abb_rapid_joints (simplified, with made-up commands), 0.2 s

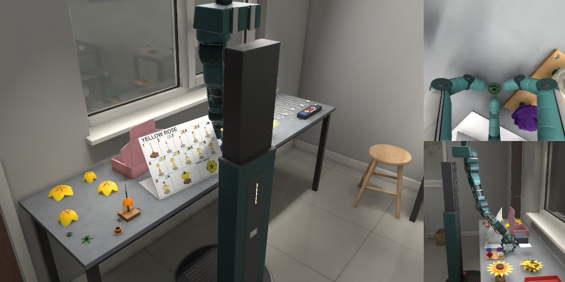R joints 54 19 50 43 -55 98, 371 -293 3, 0 0 -100, -99 -11 0, 33, tips 0 -25 137, 21 12 137, -21 12 136. Torso joints 790. Base. Camera -907 972 996, 64 -62 -46, -70 -72 0
MoveAbsJ [53.6,18.7,49.6,43.0,-54.5,98.3], v10, fine, tool0;
g_MoveTo 32.6;
Set_thumb [0.0,-25.1,136.6];
Set_index [21.2,12.2,136.5];
Set_middle [-21.0,12.1,136.4];
Set_torso [790.1];
Set_base [0.0,0.0,0.0];

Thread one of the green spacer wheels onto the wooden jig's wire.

MoveAbsJ [53.6,19.4,47.4,43.9,-53.3,96.9], v50, fine, tool0;
g_MoveTo 33.2;
Set_thumb [0.0,-25.3,136.8];
Set_index [21.3,12.2,136.4];
Set_middle [-20.9,12.7,136.6];
Set_base [-0.1,0.0,0.0];
